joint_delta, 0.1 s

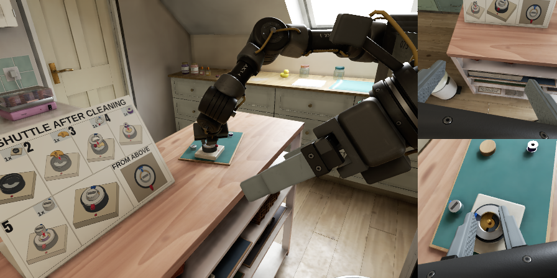R joints 98 -11 -143 64 -83 7 56, 624 -226 914, 18 -69 -70, -97 -25 0, 32. L joints 4 122 0 144 -27 -12 -63, 452 359 1155, 73 -25 -63, -46 -86 -20, 110. Torso joints 734. Base. Camera 488 621 1318, 14 -90 -42, -99 -13 -5

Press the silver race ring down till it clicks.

R514513510527500495506500 L500500500501500499500500
